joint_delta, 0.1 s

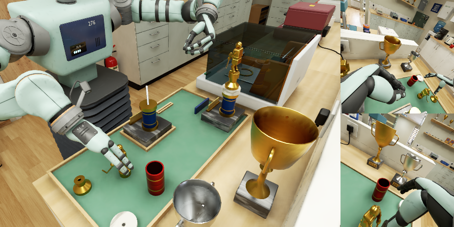R joints 38 74 -22 115 80 -75 82, 531 -292 983, 10 32 -94, 98 -17 5, 81, tips 12 -10 103, 18 89 104, 3 90 105. L joints 82 52 -46 92 122 -68 89, 538 13 1143, -38 -79 -48, -91 24 33, 0, tips 12 -34 104, 18 -42 105, 3 -40 105. Torso joints 231. Camera 819 -492 1351, -45 66 -60, 83 56 -1

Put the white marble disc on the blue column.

R500482497453454483551500t500500500i500499501m500500500 L502501500500501499501500t501496499i500503499m500501500 T499
